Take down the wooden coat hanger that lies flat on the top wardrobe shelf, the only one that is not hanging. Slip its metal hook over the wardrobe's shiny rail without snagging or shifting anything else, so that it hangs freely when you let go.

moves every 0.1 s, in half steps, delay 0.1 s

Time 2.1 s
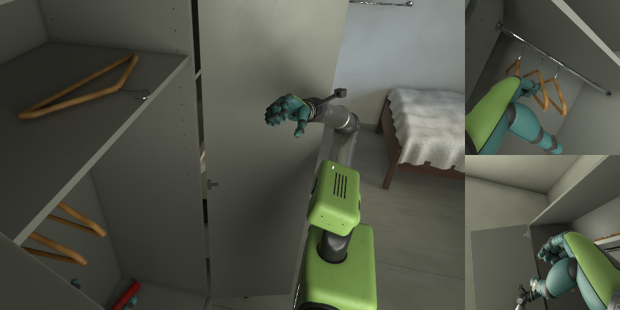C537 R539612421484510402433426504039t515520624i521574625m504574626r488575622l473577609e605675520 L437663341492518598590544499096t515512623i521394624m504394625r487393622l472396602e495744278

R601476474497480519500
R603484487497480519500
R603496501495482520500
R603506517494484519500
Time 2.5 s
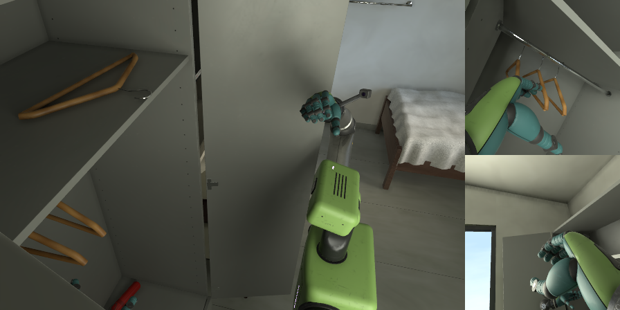C537 R562608417496506400445417497039t515520624i521574625m504574626r488575622l473577609e604681524 L437663341492518598590544499096t515512623i521394624m504394625r487393622l472396602e495744278

R598518534494486519500
R591530549493488520500
R578540559491492519500
R568548568491494516500
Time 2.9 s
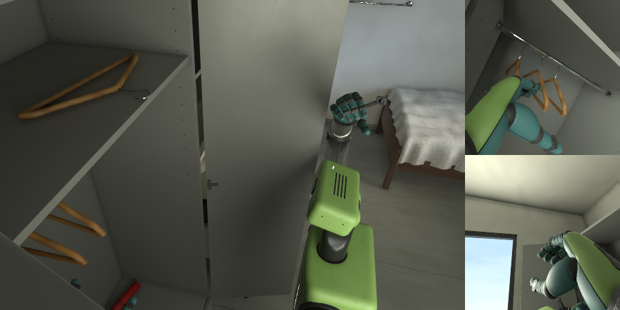C537 R581614427503500400458409499039t515520624i521574625m504574626r488575622l473577609e605699530 L437663341492518598590544499096t515512623i521394624m504394625r487393622l472396602e495744278

R553548564492494512500
R534542555493496507500
R520528534
R511514515499498501500
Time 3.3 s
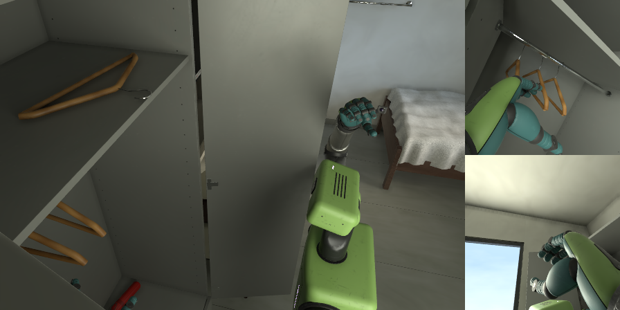C537 R590623438506495400463407503039t515520624i521574625m504574626r488575622l473577609e607718532 L437663341492518598590544499096t515512623i521394624m504394625r487393622l472396602e495744278

hold
hold
R499502501
R502518513501498493500
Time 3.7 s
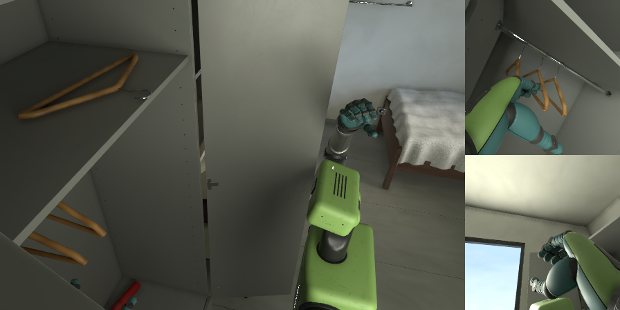C537 R590623439507495400464407502039t515520624i521574625m504574626r488575622l473577609e607719532 L437663341492518598590544499096t515512623i521394624m504394625r487393622l472396602e495744278

R504538528501494487500
R503562545499494480500
R499580558497496473500e527622470
R491586564497500470500e537630453
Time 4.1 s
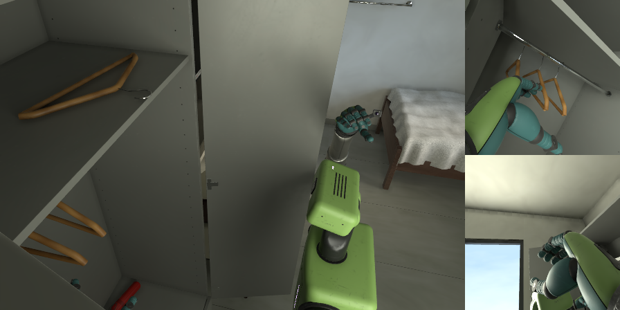C537 R591636448510492401450413502039t515520624i521574625m504574626r488575622l473577609e610738528 L437663341492518598590544499096t515512623i521394624m504394625r487393622l472396602e495744278

R484588563494502471500e542626438
R478590561491506471500e544620424
R478590558490510472500e543608413
R479592554490510472500e544598403
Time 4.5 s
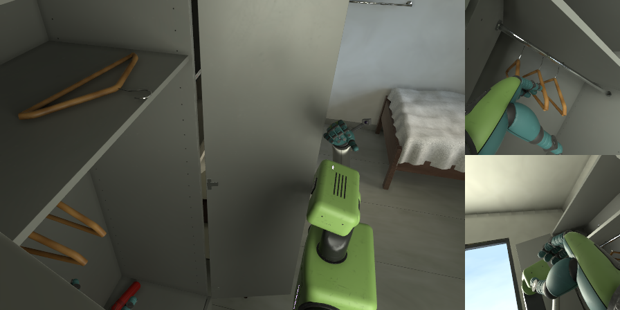C537 R587655461504483402433427510039t515520624i521574625m504574626r488575622l473577609e619765512 L437663341492518598590544499096t515512623i521394624m504394625r487393622l472396602e495744278

R479594548489512474500e541586394
R478598545489514474500e539578384
R482600541487514475500e531564381
R482604535486514477500e525556372
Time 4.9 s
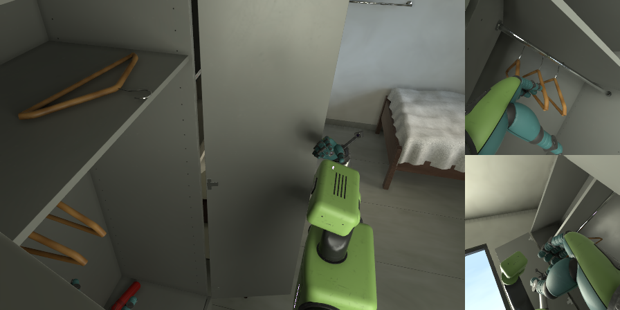C537 R582676471491473404421443524039t515520624i521574625m504574626r488575622l473577609e627783486 L437663341492518598590544499096t515512623i521394624m504394625r487393622l472396602e495744278

R482604527486514480500e517546373
R477602520488514484500e507538378
R471602514488516487500e496530384
R458598511489516488500e485526393
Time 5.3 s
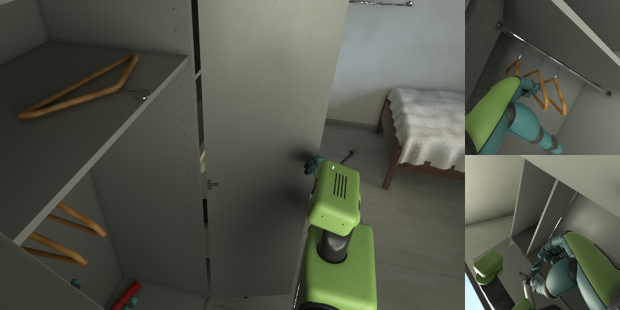C537 R576699476477464410418457538039t515520624i521574625m504574626r488575622l473577609e629792458 L437663341492518598590544499096t515512623i521394624m504394625r487393622l472396602e495744278

R444588509492516491500e475522416
R427574507497518495500e464520444
R414560506501518499500e457522467
R405542504506516500500e454522491
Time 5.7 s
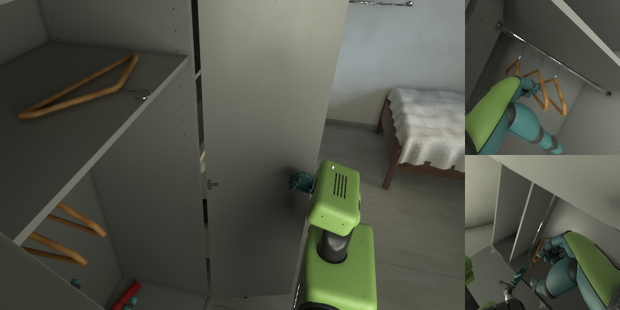C537 R561716478465461415422462549039t515520624i521574625m504574626r488575622l473577609e621797444 L437663341492518598590544499096t515512623i521394624m504394625r487393622l472396602e495744278

R398528503509516502500e449522509
R394514499513518504500
R394502496516518503500
R392490492519518506500
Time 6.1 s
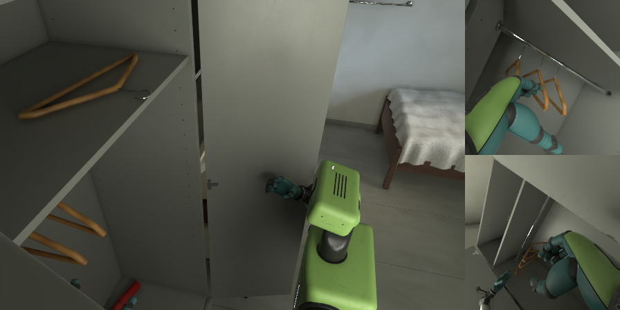C537 R538720477457467416428456554039t515520624i521574625m504574626r488575622l473577609e608802448 L437663341492518598590544499096t515512623i521394624m504394625r487393622l472396602e495744278

R393482488520518507500
R396472485523518507500e434508562
R403466483523518507500
R423466485520516507500
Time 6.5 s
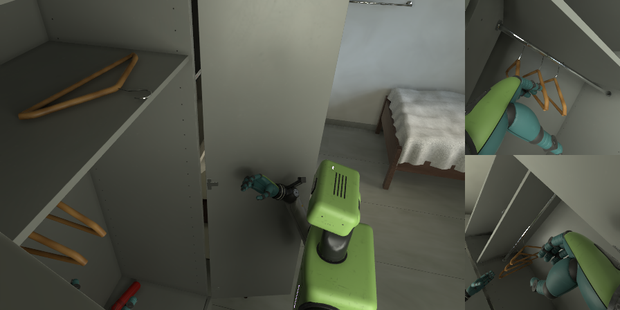C537 R515716474449478417438443554039t515520624i521574625m504574626r488575622l473577609e593804460 L437663341492518598590544499096t515512623i521394624m504394625r487393622l472396602e495744278

R446470489514514505500e470494551
R473482494e496492537
R493494499501504501500e504496517
hold
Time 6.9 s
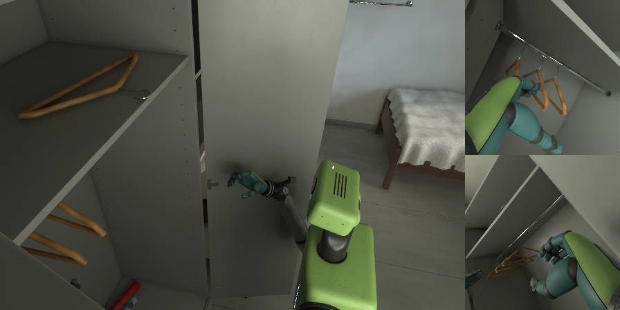C537 R507712472444482419442438553039t515520624i521574625m504574626r488575622l473577609e589803467 L437663341492518598590544499096t515512623i521394624m504394625r487393622l472396602e495744278

hold
R483484498504502504500
R463468494510506506500
R443450486518510510500
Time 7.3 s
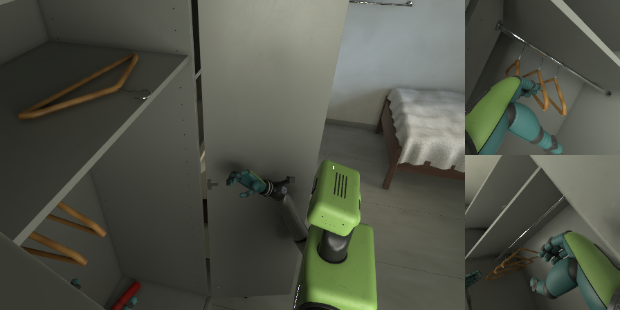C537 R503709472443484419445435552039t515520624i521574625m504574626r488575622l473577609e585802471 L437663341492518598590544499096t515512623i521394624m504394625r487393622l472396602e495744278

R432436477521514513500
R427430470523516513500e397466561
R431426466526518510500e390458552
R437422463525520509500e383448541
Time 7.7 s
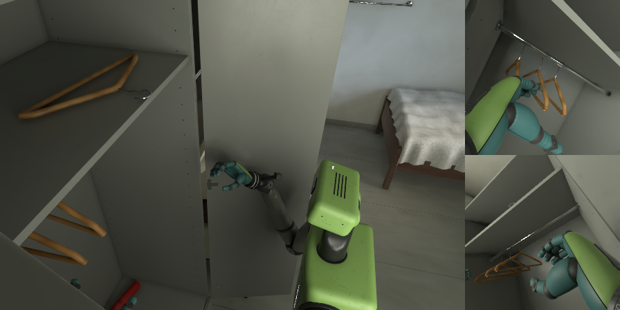C537 R488695465436493424456422544039t515520624i521574625m504574626r488575622l473577609e563795484 L437663341492518598590544499096t515512623i521394624m504394625r487393622l472396602e495744278

R440418462524522506500e378440528
R444414464523524504500e372430517
R448410465520524502500e374418509
R454406464517522496500e377402506
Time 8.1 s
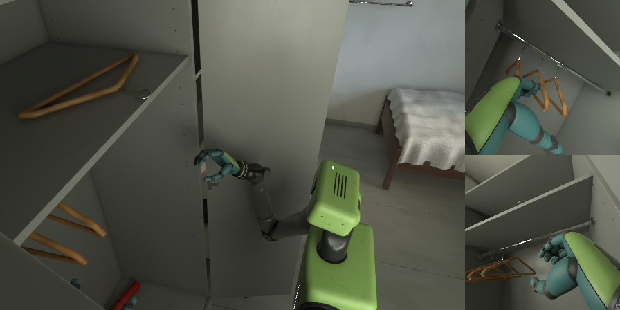C537 R475677458425503434465413536039t515520624i521574625m504574626r488575622l473577609e537780489 L437663341492518598590544499096t515512623i521394624m504394625r487393622l472396602e495744278

R460404467515522492500e387388504
R466400467515522489500e397372504
R470396468513522488500e411358504
R477394469513522485500e426346501
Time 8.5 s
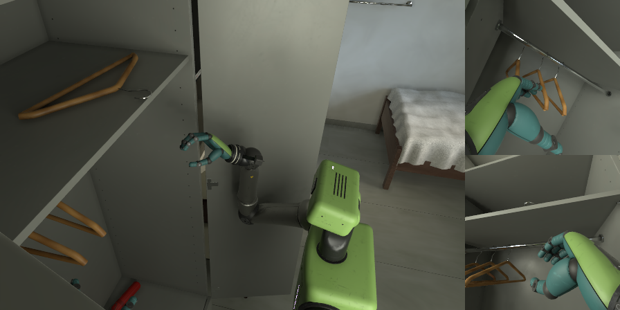C537 R466656451416516448464412531039t515520624i521574625m504574626r488575622l473577609e515753490 L437663341492518598590544499096t515512623i521394624m504394625r487393622l472396602e495744278

R483392471514524481500e440332498
R489392477516526479500e460326494
R493394481517526478500
R498400487519524479500e512330513
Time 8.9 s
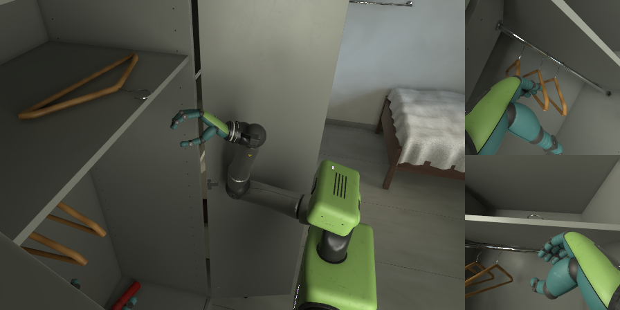C537 R463634446412535467456415528039t515520624i521574625m504574626r488575622l473577609e506717490 L437663341492518598590544499096t515512623i521394624m504394625r487393622l472396602e495744278

R499400499519522479500e541332526
R496402513521520479500e556342521
R491404522523518477500e558356501
R485408532523516477500e551376481
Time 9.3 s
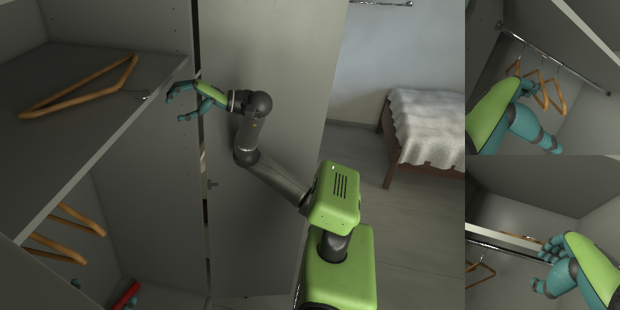C537 R462614449416552487446419522039t515520624i521574625m504574626r488575622l473577609e516683493 L437663341492518598590544499096t515512623i521394624m504394625r487393622l472396602e495744278

R475416540524514479500e555390474
R466430544523514480500e548408468
R460440548522514482500e543420461
R458462541519512488500e535440464
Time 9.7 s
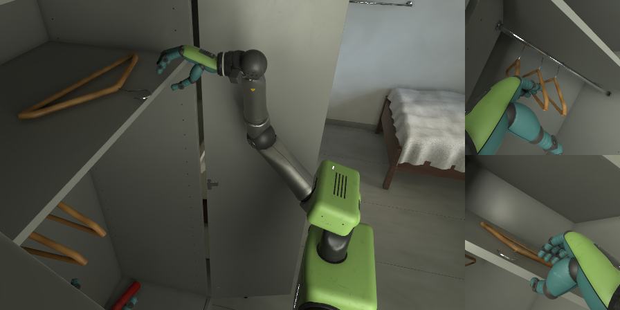C537 R455599459425566506435425515039t515520624i521574625m504574626r488575622l473577609e527662485 L437663341492518598590544499096t515512623i521394624m504394625r487393622l472396602e495744278

R460476539516512491500
R465488533512510492500
R472494523511508494500
R485498511
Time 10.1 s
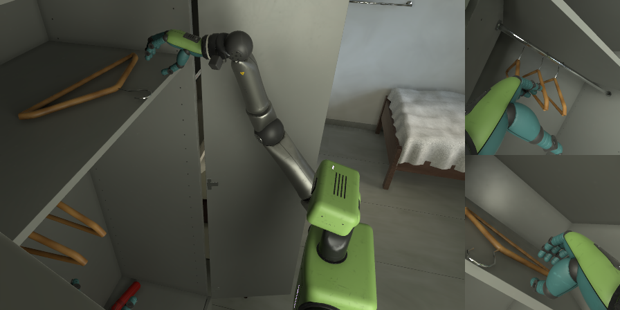C537 R448595467431570518431428512039t515520624i521574625m504574626r488575622l473577609e530655478 L437663341492518598590544499096t515512623i521394624m504394625r487393622l472396602e495744278

hold
hold
hold
Rt509493500i500501500m500501499r500501500l501505500
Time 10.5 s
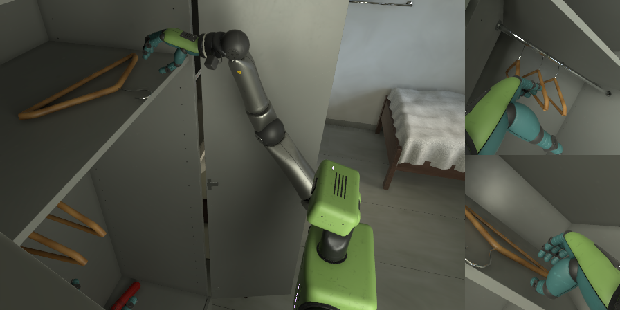C537 R448595467431569519432428512039t515520624i521574625m504574626r488575622l473577609e530655478 L437663341492518598590544499096t515512623i521394624m504394625r487393622l472396602e495744278

R499500501t512492500l502501501
Rt512493500l502501501
Rt511497499l501501501
Rt510499499l500503500
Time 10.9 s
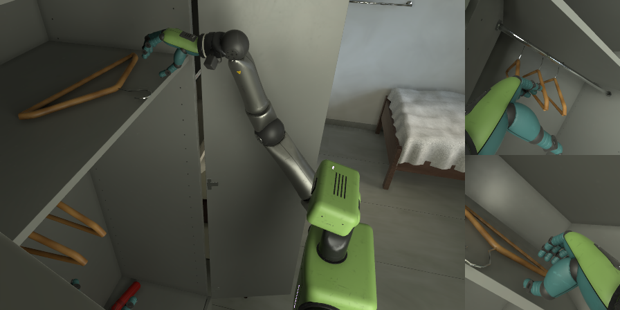C537 R448595467430569519432428512048t529512624i521575625m504575625r488575622l475579610e530655478 L437663341492518598590544499096t515512623i521394624m504394625r487393622l472396602e495744278

Rt509499499l499505500
Rt509499499l499505499
Rt508500499l499505499
Rt508500498l499505499
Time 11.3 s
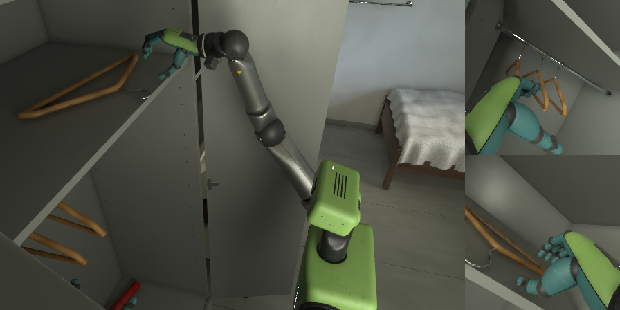C537 R448595467430569519432428512049t540511623i521575625m504575625r488576622l473585610e530655478 L437663341492518598590544499096t515512623i521394624m504394625r487393622l472396602e495744278

Rt508500498l500502500
Rt508500498l500502500
Rt508500498l500502499
Rt508501498
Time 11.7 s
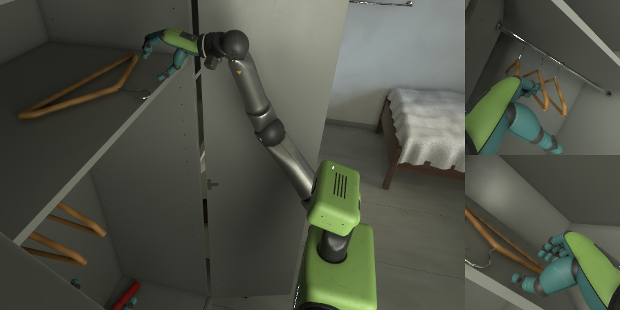C537 R448595467430569519432428512049t550511620i521575625m504575625r488576622l473589609e530655478 L437663341492518598590544499096t515512623i521394624m504394625r487393622l472396602e495744278

R492504503t508501497
R481508510499502501500t508501497l499503499
R466514520499502504500t507501497
R455520529499504504500t507501497
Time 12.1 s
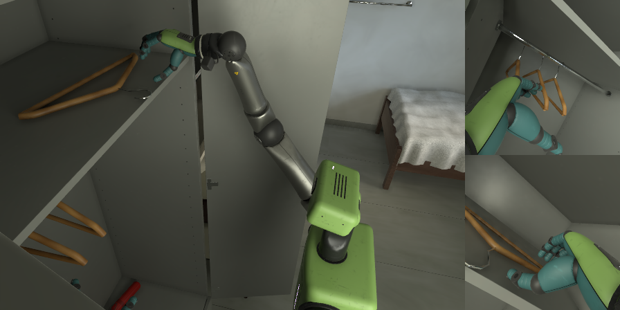C537 R444597469430568520433427513047t560512617i521575625m504575625r488576622l473588610e529656479 L437663341492518598590544499096t515512623i521394624m504394625r487393622l472396602e495744278

R445526534497504506500t507501497
R444526533497504506500t507501496e489516512
R444524533497504506500t507501496e495512512
R447524533497502506500t505499497
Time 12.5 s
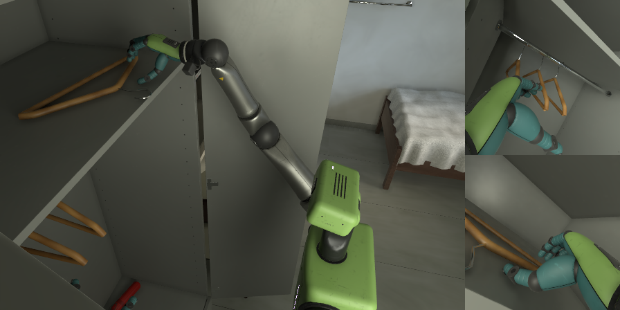C537 R432602477428566521436425516043t570516611i521575625m504575625r488576622l473588609e526660481 L437663341492518598590544499096t515512623i521394624m504394625r487393622l472396602e495744278

R448524526499502504500t504495499
R449526519t505491499
R457526510501502499500t506485498e492500485
R461528505503502494500t507481497
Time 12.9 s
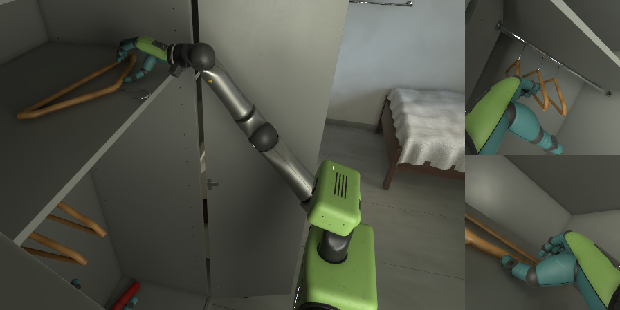C537 R424604480426565519438424519038t581522605i521575625m504575625r488576622l473589609e525660478 L438662341492518598590544499096t515512623i521394624m504394625r487393622l472396602e495744278

R466532502504502493500t507477495
R473536497504502493500t507477494
R484536497507504493500t507478494
R495534493508504494500t507479494
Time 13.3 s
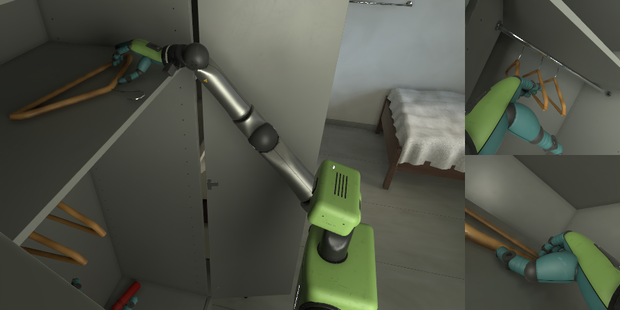C537 R422608482429569516435428522034t593526594i521575625m504575625r488576622l473589609e524659476 L438662342492518598590544499096t515512623i521394624m504394625r487393622l472396602e495744278

R509526490510502495500t507480494
R523518489511502497500t507482494
R537512485t506484494r500497499
R546510482511504499500t505489494r500496499
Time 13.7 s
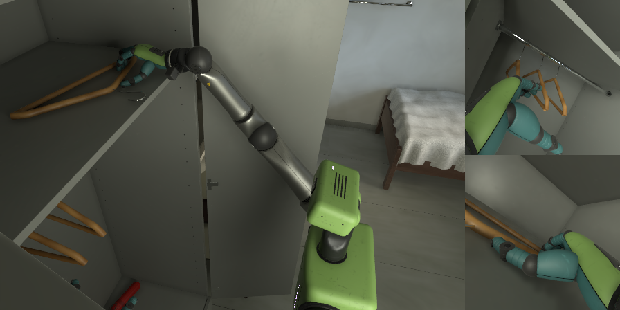C537 R427610479431570518434429523033t604526582i521575625m504575625r488577622l473590609e525662483 L437663341492518598590544499096t515512623i521394624m504394625r487393622l472396602e495744278

R548508479t503493495r500495499
R548506476508504500500t502498495r500495499
R547504475t501501496r500497500
R547504472506504500500t501501497m500499501r500500501
